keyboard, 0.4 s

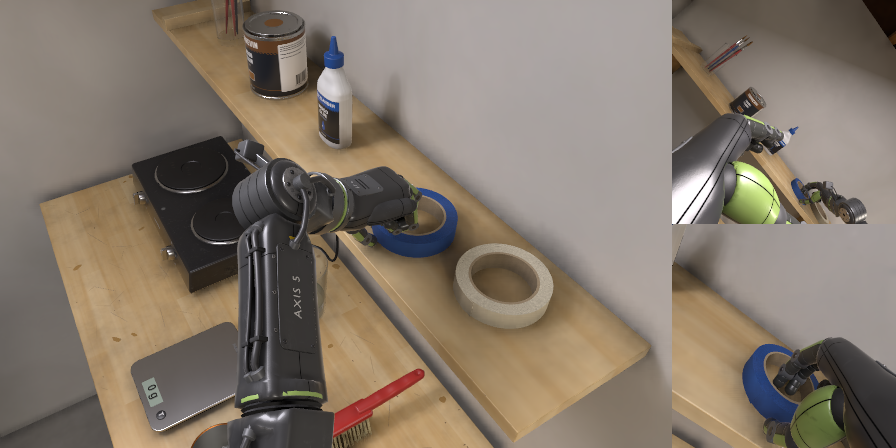R 56 505 534, 25 94 24, 77 -34 54, 31, tips 15 24 124, 23 70 125, 6 71 125, -10 40 66, -21 39 60. L -516 346 547, 94 -9 -33, -32 8 -94, 96, tips 15 12 123, 21 -106 124, 4 -106 125, -13 -107 122, -28 -104 102. Camera 527, -1 68 73, 100 1 0

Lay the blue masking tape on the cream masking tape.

R> w1 x11 thumb 0 4 0 index 0 -6 0 middle 0 -5 0
